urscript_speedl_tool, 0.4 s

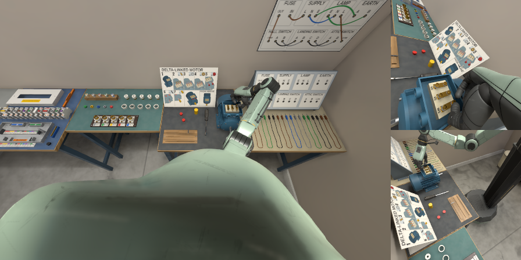R 276 717 587, 2 100 -2, -61 3 80, 4, tips 22 39 129, 24 73 131, 8 52 89, -14 49 79. Base. Camera 914, 0 88 48, 100 0 0

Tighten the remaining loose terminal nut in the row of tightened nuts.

speedl(in_tool([-0.001, 0.000, 0.012, 0.01, 0.00, -0.01]), a=5)
rq_move(246)
set_thumb([0.000, 0.000, 0.000])
set_index([0.000, 0.000, 0.000])
set_middle([0.000, 0.000, 0.000])
set_ring([0.000, 0.000, 0.000])
set_base([0.000, 0.000, 0.000])
